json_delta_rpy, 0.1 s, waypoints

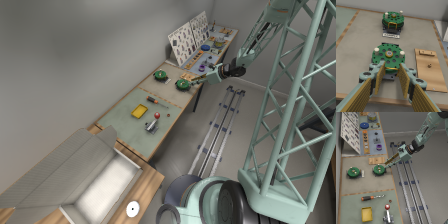R 818 109 94, 34 66 -67, 89 -45 1, 35. Base. Camera 51 219 725, 57 7 -82, 12 -99 0

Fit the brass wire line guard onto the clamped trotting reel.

{"arm": {"position": {"x": -6.6, "y": 11.0, "z": -12.4}, "rotation": {"roll": 0.2, "pitch": 0.8, "yaw": 1.0}, "grip": 0.11}, "base": {"forward": 0.0, "left": 0.0, "turn_left": -0.1}}
